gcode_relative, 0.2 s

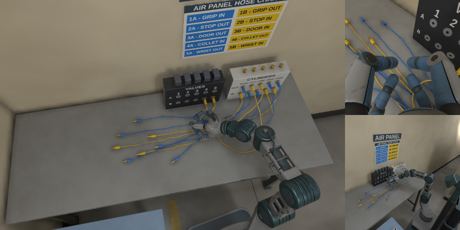R 627 49 124, 61 50 -62, 11 -83 -55, 29, tips 0 -25 157, 25 0 157, 0 24 156, -25 0 157. Base. Camera 176 331 1226, 43 -16 -89, -33 -94 1

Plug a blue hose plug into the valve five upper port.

G91 G1 X-19.8 Y25.9 Z-2.6 A-0.5 B0.3 C12.3 S30.1
M100 (thumb) 0.0 -1.3 1.2
M100 (index) 3.7 0.0 2.3
M100 (middle) 0.0 3.7 1.9
M100 (ring) -3.6 0.0 2.3
